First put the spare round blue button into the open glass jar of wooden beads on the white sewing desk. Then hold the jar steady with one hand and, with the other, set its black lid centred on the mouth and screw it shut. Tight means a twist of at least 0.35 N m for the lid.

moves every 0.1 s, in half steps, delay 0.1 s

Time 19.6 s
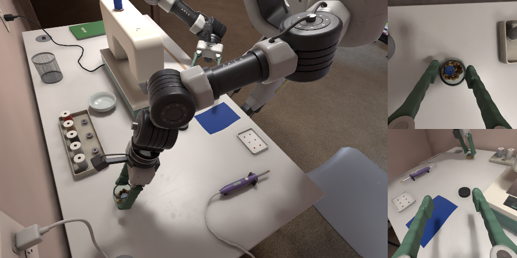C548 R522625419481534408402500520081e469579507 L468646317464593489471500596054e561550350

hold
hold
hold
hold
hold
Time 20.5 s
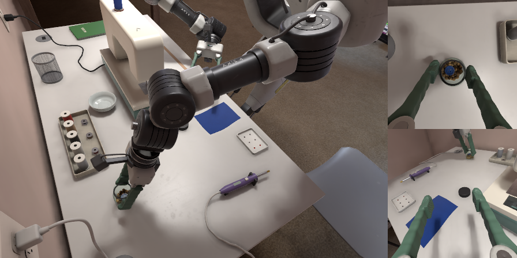C548 R522625419481534408402500520081e469579507 L468646317464593489471500596054e561550350

hold
hold
hold
hold
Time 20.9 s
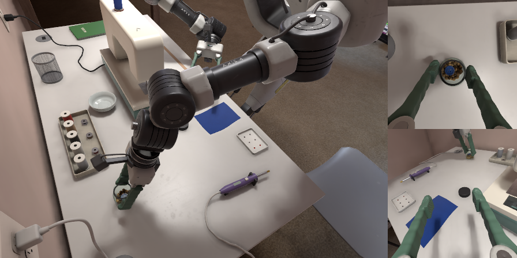C548 R522625419481534408402500520081e469579507 L468646317464593489471500596054e561550350

hold
hold
hold
hold
hold
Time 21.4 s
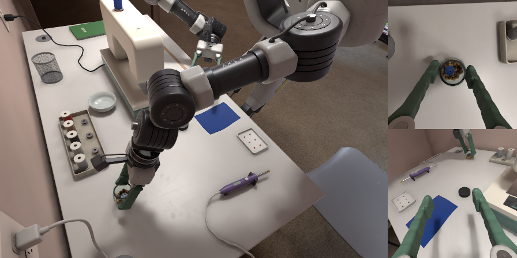C548 R522625419481534408402500520081e469579507 L468646317464593489471500596054e561550350

hold
hold
hold
hold
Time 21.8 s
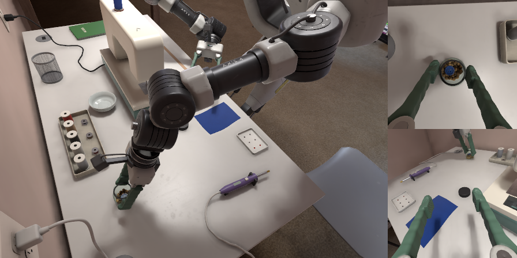C548 R522625419481534408402500520081e469579507 L468646317464593489471500596054e561550350

hold
hold
hold
hold
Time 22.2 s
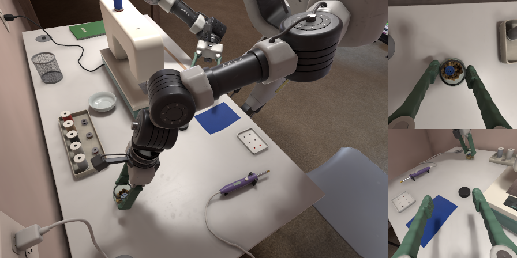C548 R522625419481534408402500520081e469579507 L468646317464593489471500596054e561550350

hold
hold
hold
hold
hold
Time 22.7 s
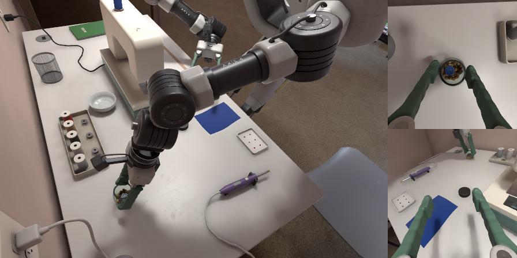C548 R522625419481534408402500520081e469579507 L468646317464593489471500596054e561550350

hold
hold
L502490502
L508482508e518482486
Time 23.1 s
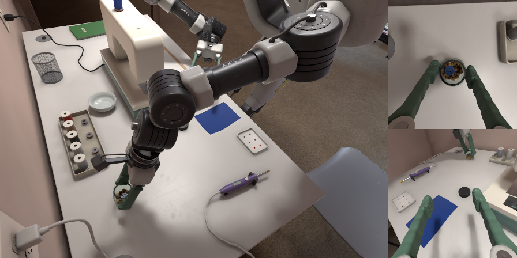C548 R522625419481534408402500520081e469579507 L468646317464593489471500596054e562549350

L518476518e534476475
L533476529
L547480543
L559490557
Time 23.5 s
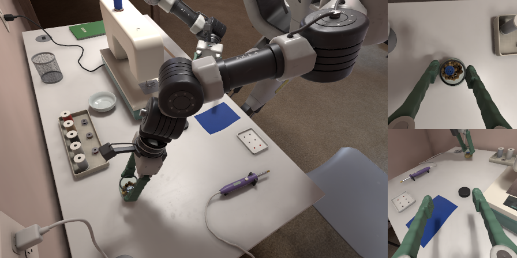C548 R522625419481534408402500520081e469579507 L475641323464593488470501596054e571545343

L567498563502500500500
L567500565e566496473
L569500567e562492477
L567500569
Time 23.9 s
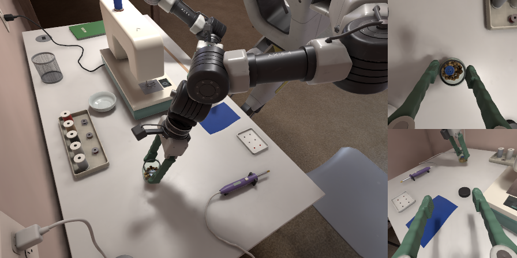C548 R522625419481534408402500520081e469580507 L489641336464592488470501595054e586545337

L569502567
L567502565
L559508557
L549516547e526504496
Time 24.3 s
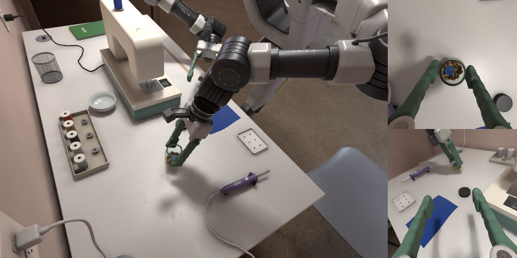C548 R522625419481534408402500520081e469580507 L503641350464592488470500595054e596546334

L533522531e514504498
L518524518
L508520508
L502512504500500500522
